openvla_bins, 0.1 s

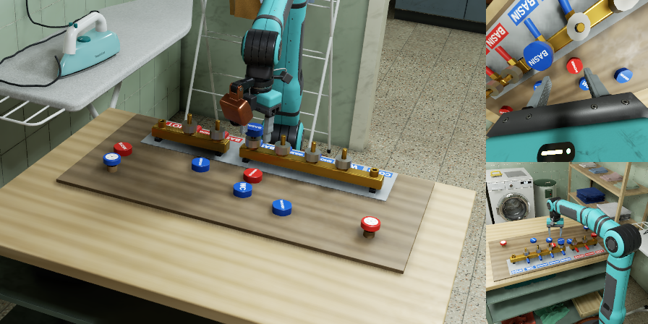R 30 -72 1953, -6 87 49, 76 35 -54, 63. Base. Camera 1004, 6 -87 -48

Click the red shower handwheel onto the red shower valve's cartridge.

128 137 129 128 131 129 146 128 128 128
